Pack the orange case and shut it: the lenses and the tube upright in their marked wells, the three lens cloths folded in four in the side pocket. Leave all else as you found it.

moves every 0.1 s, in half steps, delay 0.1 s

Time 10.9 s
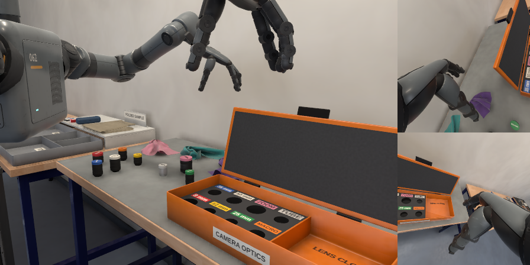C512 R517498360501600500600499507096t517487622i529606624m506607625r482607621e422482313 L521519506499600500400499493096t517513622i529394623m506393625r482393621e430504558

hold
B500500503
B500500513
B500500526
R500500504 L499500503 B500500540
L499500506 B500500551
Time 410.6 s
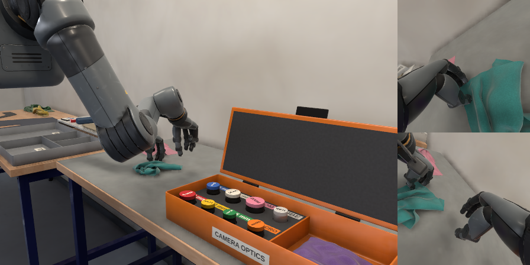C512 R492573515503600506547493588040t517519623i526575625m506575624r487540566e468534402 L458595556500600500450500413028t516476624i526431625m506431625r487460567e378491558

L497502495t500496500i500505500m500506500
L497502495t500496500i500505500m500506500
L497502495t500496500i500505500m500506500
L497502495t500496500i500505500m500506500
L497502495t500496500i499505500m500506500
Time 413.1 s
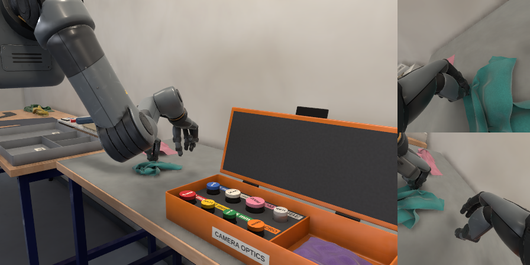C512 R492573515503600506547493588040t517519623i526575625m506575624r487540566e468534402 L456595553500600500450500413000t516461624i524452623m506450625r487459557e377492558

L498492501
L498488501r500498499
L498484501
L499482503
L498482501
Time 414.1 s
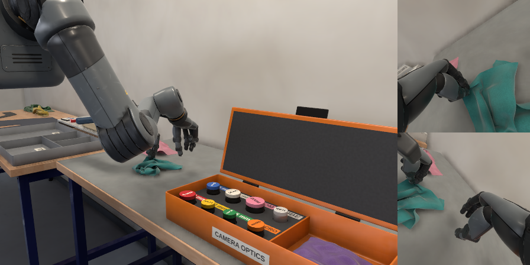C512 R492573515503600506547493588040t517519623i526575625m506575624r487540566e468534402 L456589554500600500450500413000t516461624i524452623m506450625r486457556e375487560

hold
R499500503 L495500503
R498500504500502500500 L489500509500502500500
R494500509 L484500515
R491500513500504500500 L480500520500502500500
R491500515498504501500 L476500525500504500500e481484507
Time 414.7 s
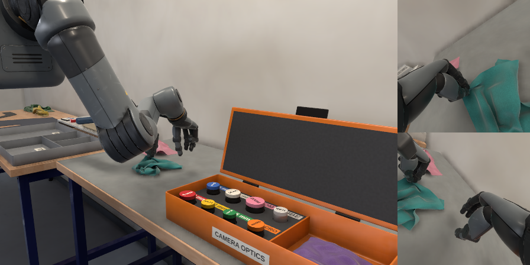C512 R492573516503600506548493588040t517519623i526575625m506575624r487540566e467534403 L454589556500600500449500414000t516461624i524452623m506450625r486457556e373487560

R492502517498504501500 L472502530500504500500
R490502518498506501500 L470500531500504500500
R490500518500506500500 L467502530498504501500
R490500518500506500500 L470500531500504500500
R490502518498506501500 L468500532500504500500
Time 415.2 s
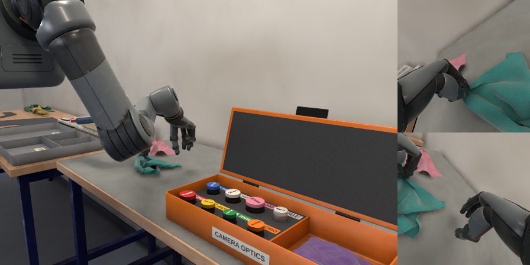C512 R489573521503600505552494585040t517519623i526575625m506575624r487540566e465536409 L446590564500600500446500416000t516461624i524452623m506450625r486457556e365483562

R490502518498504501500 L468500532500504500500
R490500518500504500500 L468502532500504500500e473486503
R490500518500506500500 L470502531500504500500e478486502
R490502518498506501500 L472500530500504500500e479490501
R491502515 L475500528
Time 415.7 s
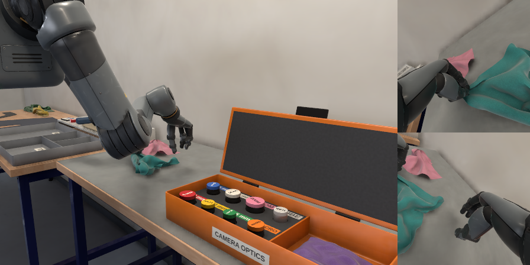C512 R486574526502600504557496582040t517519623i526575625m506575624r487540566e463536415 L437590573500600500443500418000t516461624i524452623m506450625r486457556e357480563

R491500513500504500500 L477500524500502500500
R497500509 L483500518
R497500507500502500500 L489500512500502500500
hold
hold
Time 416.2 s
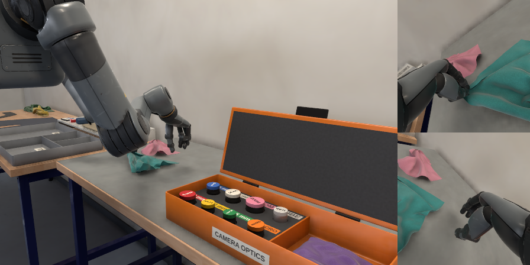C512 R485574529502600503559496581040t517519623i526575625m506575624r487540566e462536418 L433590578500600500441500419000t516461624i524452623m506450625r486457556e354479563

hold
hold
hold
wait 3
R497504507t500501500i500499500m500499500 L500500500500502500500
R495508515t500504500 L500500500500506500500
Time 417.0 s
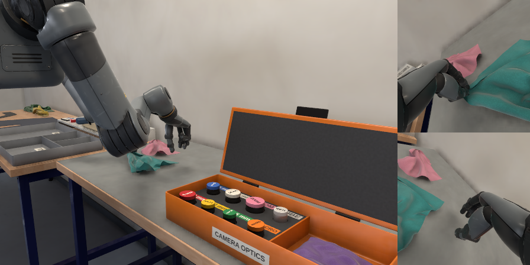C512 R485574529502600503559496581040t517519623i526575625m506575624r487540566e462536418 L433590578500600500441500419000t516461624i524452623m506450625r486457556e354479563

R493510523498502501500t501508499i500497499m500497499r500500498 L498500501500510500500
R491514530t500502500i500499500m500499500r500500501e501494531 L498500501500512500500
R484518539498502501500t500498500r500500501e511488536 L501500502500514500500
R485522543e517482541 L501500502500518500500
R484524546498502501500e517478546 L503498501500518500500
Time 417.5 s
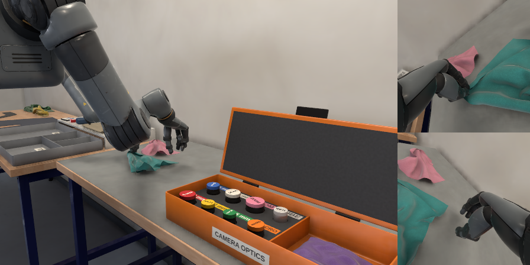C512 R482579538501600502560498580036t517521623i526574624m506574624r487540567e464534427 L433590578500600500431500427000t516461624i524452623m506450625r486457556e353478563

R484524546498504501500e515476550 L500500500500518500500
R484524546e512474549 L500500500500520500500
R484524546500502500500e506474551 L500500500500518500500
R487520539500502500500e496480545 L500500500500516500500
R490516533501502502500e489488538 L499500498500514500500
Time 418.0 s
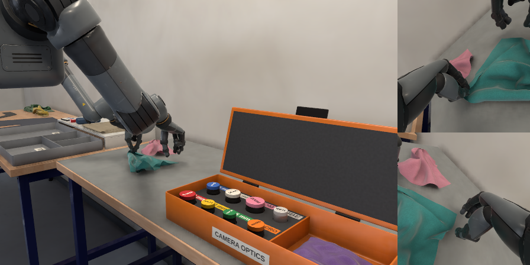C512 R478585550501600500562499578037t517521623i526574625m506574624r487540567e466527441 L433590578500600500420500439000t516461624i524452623m506450625r486457556e351478563

R492512524 L500498500500510500500
R494508516500500500500 L500498500500506500500
R498502508
R499500503
hold
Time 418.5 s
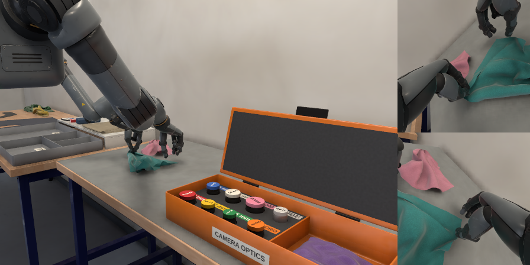C512 R476587554500600500563500578037t517521623i526574625m506574624r487540567e463526445 L433590578500600500417500444000t516461624i524452623m506450625r486457556e351478563

hold
R500504500
R499506503
R497508507500498500500
R498512508
R499518506
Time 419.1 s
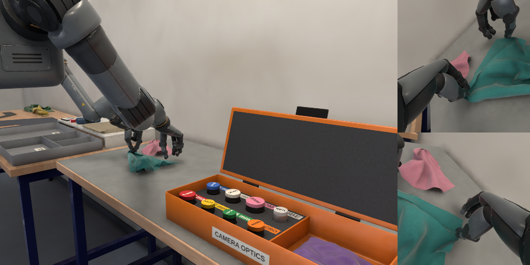C512 R476589555500600500562500578037t517521623i526574625m506574624r487540567e462525447 L433590578500600500417500444000t516461624i524452623m506450625r486457556e351478563

R499520503 L502500499
R500518500
R500516500
R498512501
R500508500
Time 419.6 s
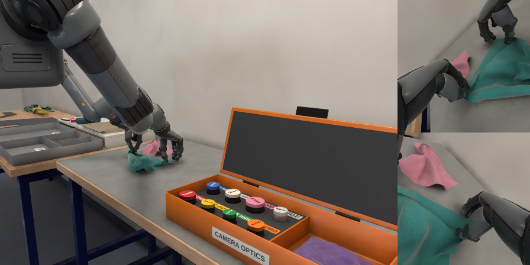C512 R476594555500600500562500578037t517521623i526574625m506574624r487540567e461525448 L433590578500600500417500444000t516461624i524452623m506450625r486457556e351478563

R500504500
hold
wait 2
R502502499
hold
R500502500
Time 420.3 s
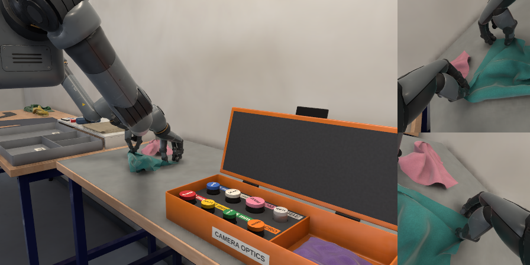C512 R476595555500600500562500578037t517521623i526574625m506574624r487540567e460525448 L433590578500600500417500444000t516461624i524452623m506450625r486457556e351478563

hold
hold
R499502498
hold
hold
R500502500
Rt500498501
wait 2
R500504500
R500506500
hold
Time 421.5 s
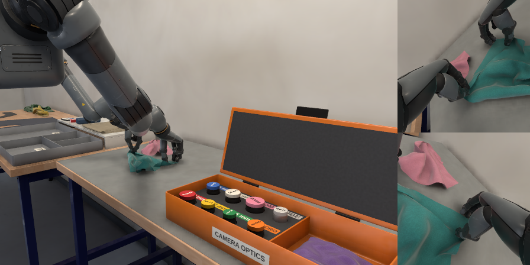C512 R476595556500600500562500578037t516520624i526574625m506574624r487540567e460525448 L433590578500600500417500444000t516461624i524452623m506450625r486457556e351478563

Rt501498500
hold
hold
R499504498
R499504498500500500500
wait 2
R498502497t501504500i500496500m500495500
R497502495t500504500
R496502493t500504500i500495500m500495500
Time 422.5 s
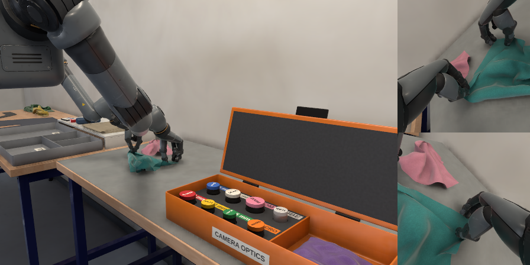C512 R476595555500600500562500579032t517523623i526571625m506570624r487540567e460526448 L433590578500600500417500444000t516461624i524452623m506450625r486457556e351478563

R496504493t500504500i500496500m500495500
R496504493t500504500i500496500m500495500
R496502493i500495500m500495500
R497502495t500503500i500495500m500495500
R497502495t500503500i500495500m500495500
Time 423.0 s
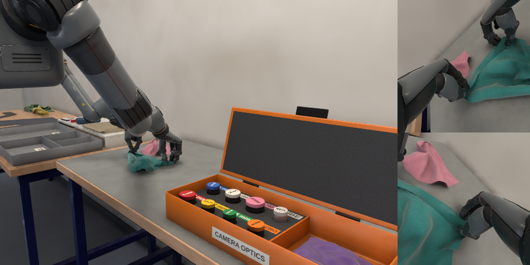C512 R475595554500600500562500579019t517529623i525565625m506564624r487540567e460526447 L433590578500600500417500444000t516461624i524452623m506450625r486457556e351478563

R496502493i500495500m500495500
R496502493t500503500i500495500m500495500
R496502493t500502501i500495500m500495500
R496502493t500503501i499494500m500495500
R496504493t500503501i499494500m500495500
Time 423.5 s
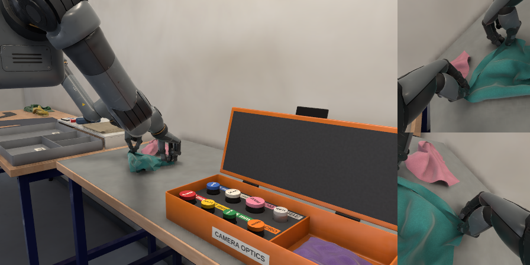C512 R474595552500600500562500579006t517534623i524558625m506556625r487540567e461528445 L433590578500600500417500444000t516461624i524452623m506450625r486457556e351478563

R496504493t500504500i499494500m500494500
R497504495t500505500i499493499m500494500
Rt500506500i499491498m500494500
hold
Rt500506500m500498499
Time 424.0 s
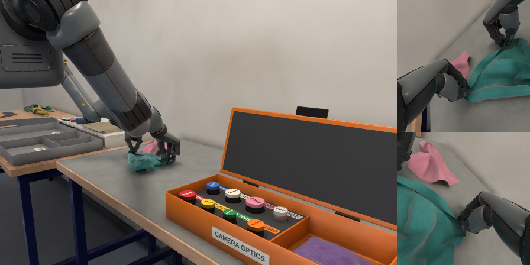C512 R473595552501600500562499579000t516538625i524552625m506551626r487540567e461528444 L433590578500600500417500444000t516461624i524452623m506450625r486457556e351478563

Rt501508497m500495497r500500499
Rt502514495i499492497m500492496r500500497
Rt502520493i499488496m500489495
R502504499t503522492i499487495m500489495r500500497
Rr500500497
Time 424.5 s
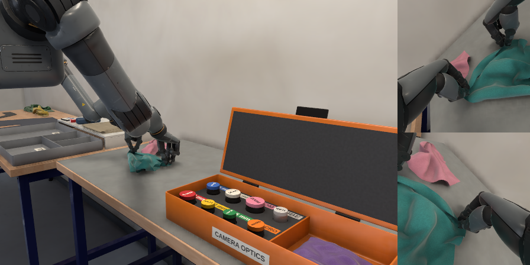C512 R473595552500600500562500579000t516538625i524551625m506549625r487540564e461528444 L433590578500600500417500444000t516461624i524452623m506450625r486457556e351478563

Rr500500497
Rr500500497
Rr500500497
hold
Rr500501497
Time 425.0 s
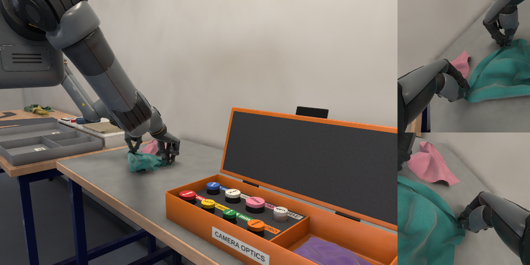C512 R473595552500600500562500579000t516538625i524551625m506549625r487540559e461528444 L433590578500600500417500444000t516461624i524452623m506450625r486457556e351478563

R501502497
R501498497
R502494499r500501499
R500490500
R498484501r500502499
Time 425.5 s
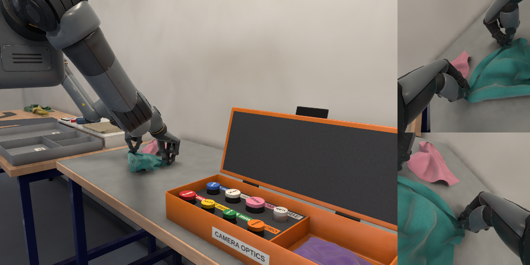C512 R473594552500600500562500578000t516538625i524551625m506549625r487542557e461528444 L433590578500600500417500444000t516461624i524452623m506450625r486457556e351478563

R498482501
R500482500
R500484500
R500488500
R500490500
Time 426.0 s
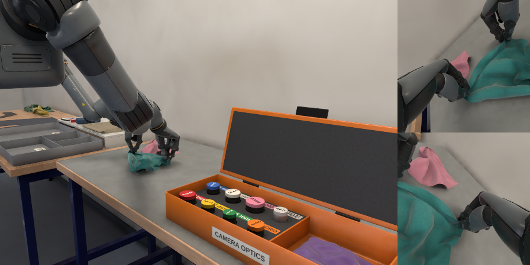C512 R473590552500600500562500579000t516538625i524551625m506549625r486543556e462528443 L433590578500600500417500444000t516461624i524452623m506450625r486457556e351478563

hold
hold
hold
R502490496500498500500 L502490499
R505478492 L502478496500498500500
R506466487500498500500e522498483 L505466492502496499500
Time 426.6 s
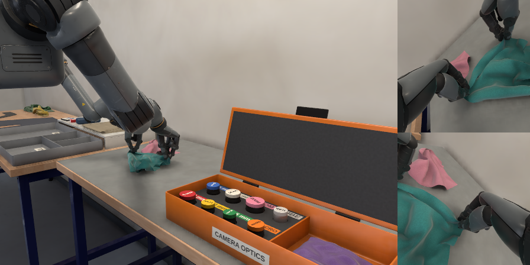C512 R473587551500600500561500579000t516538625i524551625m506549625r486543556e463528442 L433589578500600500418500443000t516461624i524452623m506450625r486457556e350476563

R505458482500496500500 L507456488500496500500
R510446479500494500500e532494475 L509444487500494500500e502452503
R513438475e538490473 L512434485500492500500
R515434471500496500500 L515432483500492500500
R516434469 L520434480500494500500
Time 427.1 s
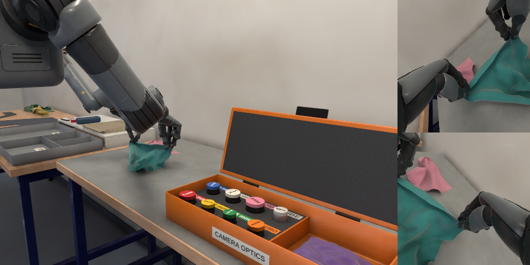C512 R476574546501600500559499581000t516538625i524551625m506549625r486543556e472527435 L436574575500600500421500439000t516461624i524452623m506450625r486457556e350464563

R519438466 L524438478502496499500
R522440464500502500500 L529438474
R527444461502504499500 L533442474502498499500
R531446459503506498500 L539446472503500498500e521472499
R533448460502508496500 L541448471e523472499
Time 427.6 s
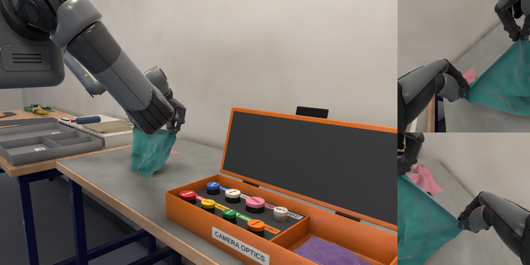C512 R481559538501600502559498581000t516538625i524551625m506549625r486543556e476526428 L442559569502600501423502436000t516461624i524452623m506450625r486457556e351458563

R532450458501508497500 L543448470503502498500e525476498
R532448458502508499500 L542448469502502496500e522478498
R532450458503508498500 L540450470502502496500e522478498
R532448458502508496500 L540448470502502496500
R531452459501508497500 L540450470
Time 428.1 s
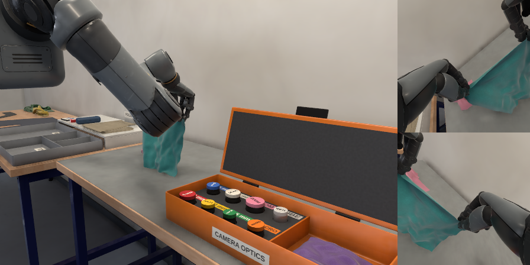C512 R491544525504600505565494576000t516538625i524551625m506549625r486543556e481524417 L455544561505600504422506438000t516461624i524452623m506450625r486457556e358450562

R527456464502508499500 L536456475502502499500
R524464470502506499500e515490479 L530464481503502498500
R519474478502504499500 L522474486
R512480485 L514482489
R505490492499502498500 L507488493
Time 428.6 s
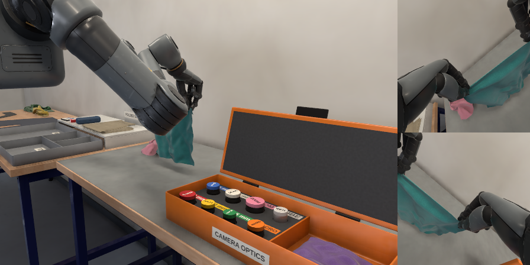C512 R497534517506600506569492572000t516538625i524551625m506549625r486543556e484523413 L463535555506600505421508439000t516461624i524452623m506450625r486457556e363447561

R501498497
R500500500
hold
hold
hold
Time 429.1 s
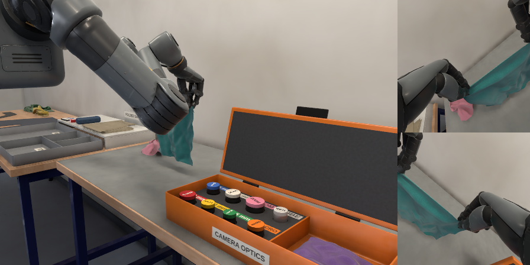C512 R497533516506600506569491572000t516538625i524551625m506549625r486543556e484522413 L464534555506600505421508439000t516461624i524452623m506450625r486457556e363446561

hold
hold
hold
hold
hold
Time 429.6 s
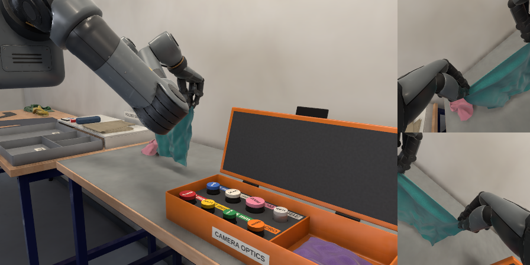C512 R497533516506600506569491572000t516538625i524551625m506549625r486543556e484522413 L464534555506600505421508439000t516461624i524452623m506450625r486457556e363446561

hold
hold
hold
hold
hold
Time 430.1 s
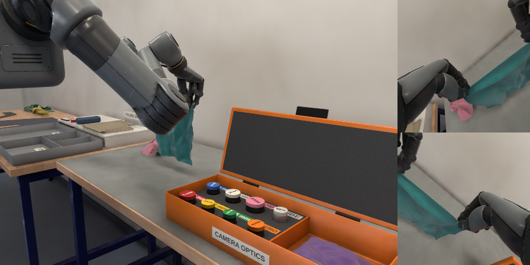C512 R497533516506600506569491572000t516538625i524551625m506549625r486543556e484522413 L464534555506600505421508439000t516461624i524452623m506450625r486457556e363446561

hold
hold
hold
hold
hold
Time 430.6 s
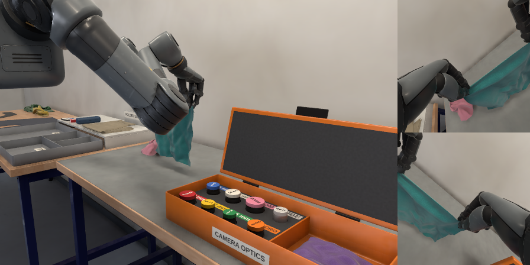C512 R497533516506600506569491572000t516538625i524551625m506549625r486543556e484522413 L464534555506600505421508439000t516461624i524452623m506450625r486457556e363446561

hold
hold
hold
hold
hold
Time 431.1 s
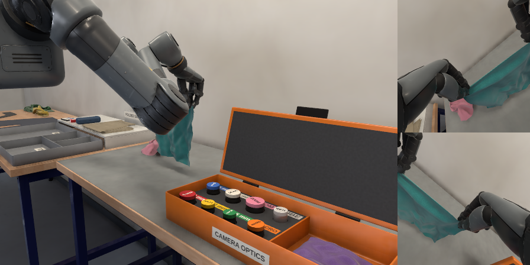C512 R497533516506600506569491572000t516538625i524551625m506549625r486543556e484522413 L464534555506600505421508439000t516461624i524452623m506450625r486457556e363446561

hold
hold
hold
hold
hold
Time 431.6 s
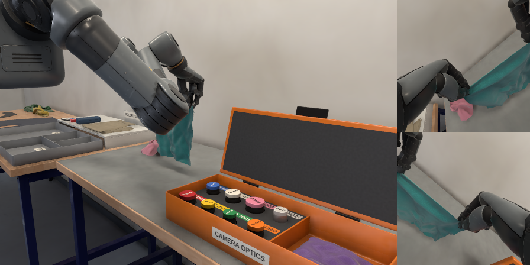C512 R497533516506600506569491572000t516538625i524551625m506549625r486543556e484522413 L464534555506600505421508439000t516461624i524452623m506450625r486457556e363446561

hold
R506502506 L507504507501500497500
R515506512502498499500 L514506515
R523510521503498498500 L523510521502502499500e519504500
R532514527503498498500 L532514527503504498500e524508501
R539518535505496497500 L540518536504504495500e527516502
R545520540505496497500 L545520540503502493500e530522502
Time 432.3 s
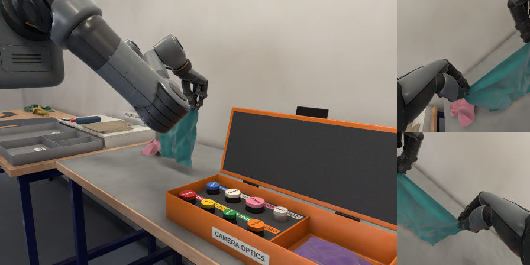C512 R503535522508599508568489572000t516538625i524551625m506549625r486543556e485521415 L469536560509599507420511440000t516461624i524452623m506450625r486457556e368449561

R547522544504496495500 L547524544504502495500
R545524540506496494500 L545526540504504495500
R531538526506496494500 L529538527503504493500
R511550510507498496500 L511548510505502492500
R488554489505498497500 L486554490
